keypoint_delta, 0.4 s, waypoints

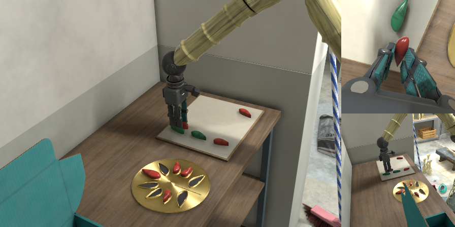R -16 818 1235, 2 100 0, -52 1 -85, 23. Camera 896, -3 54 84, 100 6 0

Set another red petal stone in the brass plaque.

R454503374507500469496499507
